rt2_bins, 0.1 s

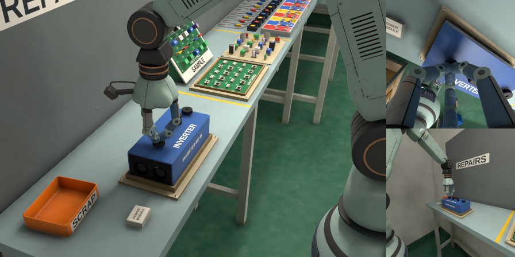R 409 46 110, 0 1 -100, 3 -100 -1, 0, tips 0 -7 144, 5 4 144, -7 3 144. Base. Camera 48 700 613, 32 -77 -54, -92 -39 0

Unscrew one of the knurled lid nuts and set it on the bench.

0 128 128 129 129 128 173 255 128 128 128 128 128 128 128 128 128 128 128 128
